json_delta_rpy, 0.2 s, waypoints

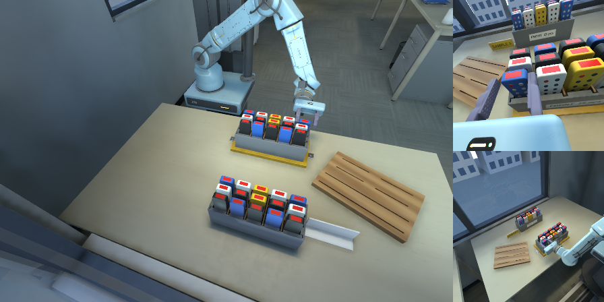R 387 497 130, 98 -1 -21, 0 -100 4, 50. Base. Camera 999 465 624, -61 -26 -75, -33 94 -5

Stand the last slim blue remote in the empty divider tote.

{"arm": {"position": {"x": 0.0, "y": 0.0, "z": 11.0}}, "base": {"forward": 0.0, "left": 0.2, "turn_left": 0.0}}
